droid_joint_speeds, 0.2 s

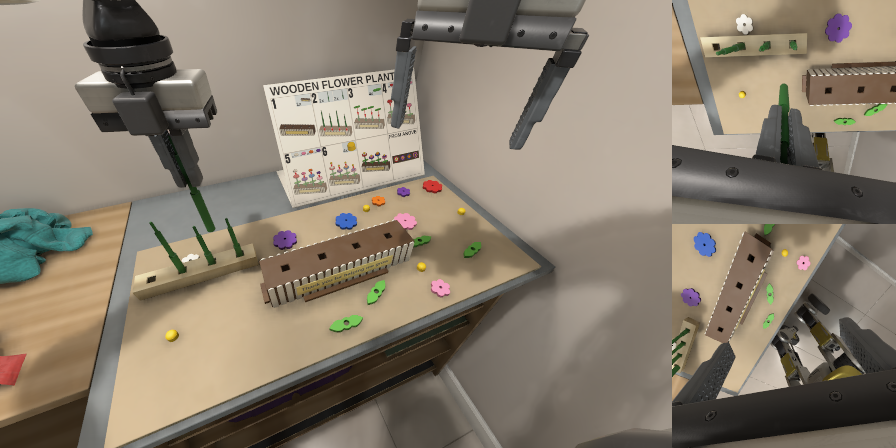R joints 123 49 -88 108 -60 108 -79, 360 -200 1168, 0 0 -100, -60 -80 0, 110. L joints 119 28 -105 90 115 -90 53, 457 109 1085, 0 1 -100, -10 -100 -1, 8. Torso joints 409. Base. Head -13 44. Camera 120 -18 1286, 70 -16 -69, -22 -98 0

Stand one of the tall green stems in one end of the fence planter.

[-0.01, 0.00, 0.00, 0.01, -0.01, -0.01, 0.01, 0.00, -0.20, -0.58, -0.01, -0.02, -0.05, 0.32, 0.50, 1.00, 0.005, 0.000, 0.000, 0.00, 0.00, 0.00]
